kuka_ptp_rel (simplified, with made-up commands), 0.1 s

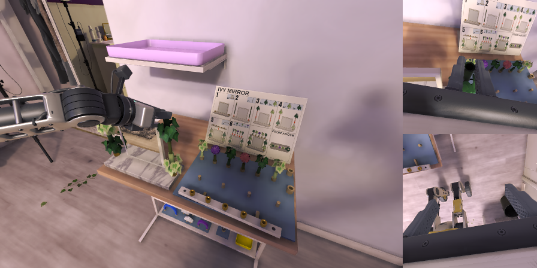R joints 140 56 -109 96 -61 110 -140, 387 -300 413, 0 0 -100, 0 -100 0, 110. L joints 94 87 -94 130 46 -38 -128, 490 288 284, 86 -22 -45, -24 -97 1, 17. Torso joints 346. Base. Head 21 35. Camera 122 32 516, 77 29 -57, 36 -93 0

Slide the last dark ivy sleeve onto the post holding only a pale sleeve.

L: PTP_REL {A1 -2.01, A2 -0.23, A3 -0.97, A4 -0.27, A5 -4.41, A6 1.39, A7 2.98}
L: GRIP(15.4)
